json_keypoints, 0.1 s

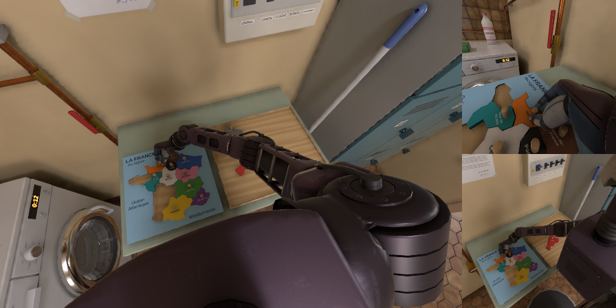R 479 149 910, -37 47 -80, 79 62 0, 2, tips 13 29 104, 14 49 105, 6 38 53, -9 36 47, -19 35 42. Camera 111 -23 1546, 43 -15 -89, -34 -94 0
{"arm": {"points": [523.8, 92.6, 1005.9, 470.6, 142.1, 909.8, 487.8, 155.7, 909.8], "thumb": [13.3, 29.2, 104.0], "index": [13.6, 49.4, 104.7], "middle": [5.7, 38.1, 52.9], "ring": [-8.7, 36.1, 46.9], "little": [-18.5, 35.2, 42.3]}}

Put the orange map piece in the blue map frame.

{"arm": {"points": [523.0, 91.9, 1005.8, 471.2, 142.8, 909.7, 487.1, 154.9, 909.6], "thumb": [13.3, 33.2, 103.0], "index": [14.1, 45.9, 103.7], "ring": [-9.0, 35.5, 46.8], "little": [-18.2, 35.2, 42.2]}}
